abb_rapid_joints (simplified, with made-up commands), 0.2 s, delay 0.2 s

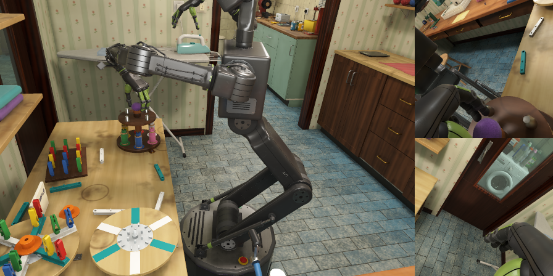R joints 45 110 4 115 113 -93 24, 287 -401 1207, 0 0 -100, 100 0 0, 96, tips 15 -12 123, 21 106 124, 4 106 125, -13 107 122, -28 104 102. L joints 101 4 -106 66 127 -112 -145, 433 39 950, 0 0 -100, 89 -45 0, 54, tips 15 -12 124, 23 -82 125, 6 -81 125, -10 -40 65, -22 -39 59. Torso joints 373. Base. Camera 106 1141 1437, 2 -87 -49, -100 -6 5
T_ROB_R: MoveAbsJ [45.3,110.0,3.9,114.7,113.2,-92.7,24.4], v10, fine, tool0;
T_ROB_R: g_MoveTo 96.0;
T_ROB_R: Set_thumb [14.9,-12.1,123.1];
T_ROB_R: Set_index [21.1,105.7,124.2];
T_ROB_R: Set_middle [3.9,106.3,125.3];
T_ROB_R: Set_ring [-12.5,106.7,121.6];
T_ROB_R: Set_little [-28.2,104.4,102.2];
T_ROB_L: MoveAbsJ [101.3,3.6,-106.2,65.8,127.0,-111.9,-144.9], v10, fine, tool0;
T_ROB_L: g_MoveTo 54.3;
T_ROB_L: Set_thumb [15.2,-12.3,124.1];
T_ROB_L: Set_index [23.4,-81.7,125.5];
T_ROB_L: Set_middle [6.1,-81.5,125.2];
T_ROB_L: Set_ring [-10.1,-40.3,65.3];
T_ROB_L: Set_little [-21.8,-38.7,59.3];
Set_torso [372.5];
Set_base [0.0,0.0,0.0];

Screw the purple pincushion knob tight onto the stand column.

T_ROB_R: MoveAbsJ [45.6,109.8,3.6,114.8,113.1,-92.8,24.5], v10, fine, tool0;
T_ROB_L: MoveAbsJ [101.2,16.6,-106.0,72.8,140.1,-90.6,-105.6], v300, fine, tool0;
T_ROB_L: g_MoveTo 54.4;
T_ROB_L: Set_thumb [15.3,-12.1,124.1];
T_ROB_L: Set_index [23.3,-81.6,125.5];
T_ROB_L: Set_middle [6.0,-81.6,125.2];
T_ROB_L: Set_ring [-10.1,-40.4,65.4];
T_ROB_L: Set_little [-21.6,-38.8,59.4];
